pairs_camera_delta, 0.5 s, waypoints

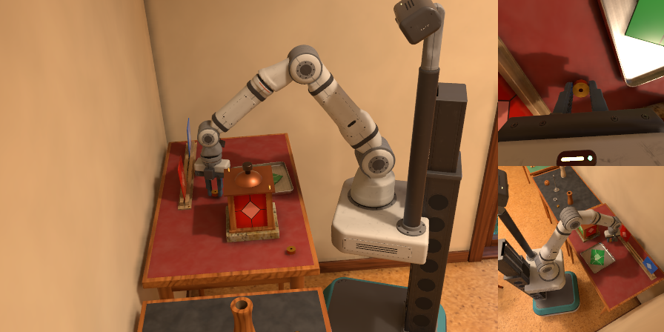R -115 89 1780, 6 86 51, 97 7 -24, 26. Base. Camera 997, -6 -86 -51

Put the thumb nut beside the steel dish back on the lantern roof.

position x=+3 y=-70 z=-73 rotation rx=-1.9 ry=-30.4 rz=-17.9 grip=-6
